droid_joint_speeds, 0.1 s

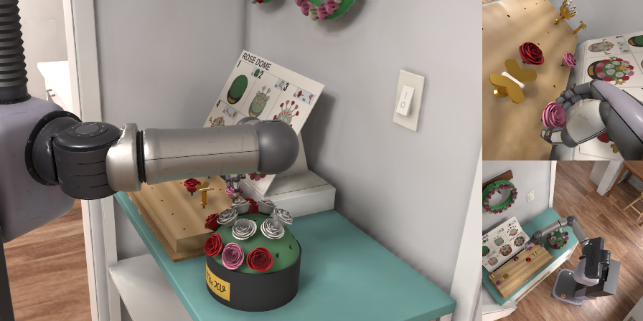R joints 94 49 71 94 -88 -37 -1, 553 -101 919, -1 0 -100, 71 71 -1, 40, tips 13 13 104, 20 65 105, 5 65 105, -8 34 55. Torso joints 798. Base. Camera -460 -766 1503, 78 50 -39, 55 -84 3

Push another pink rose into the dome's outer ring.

[0.00, 0.00, 0.00, 0.00, 0.00, 0.00, 0.00, 0.59, 0.000, -0.016, 0.000, 0.000, -0.014, 0.000, 0.000, -0.015, 0.000, 0.000, 0.000, 0.000, 0.000, 0.000, 0.000, 0.00]
